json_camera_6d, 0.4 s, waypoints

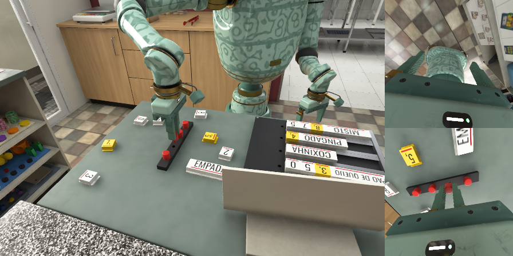R -52 13 648, 6 81 58, -33 56 -76, 18. L 485 -22 973, 6 81 59, -91 29 -31, 110. Base. Camera 1312, -6 -81 -58
{"right": {"position": [-0.052, 0.013, 0.648], "rotation": [0.941, 0.151, -0.303, -0.334, 0.561, -0.758], "gripper": 0.018}, "left": {"position": [0.485, -0.022, 0.973], "rotation": [0.421, 0.513, -0.748, -0.905, 0.288, -0.312], "gripper": 0.110}, "base": [0.000, 0.000, 0.000]}

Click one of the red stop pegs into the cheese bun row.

{"right": {"position": [0.094, 0.024, 0.594], "rotation": [0.942, 0.151, -0.301, -0.332, 0.563, -0.756], "gripper": 0.000}, "left": {"position": [0.486, -0.022, 0.973], "rotation": [0.421, 0.513, -0.748, -0.905, 0.288, -0.312], "gripper": 0.110}, "base": [0.000, 0.000, 0.000]}
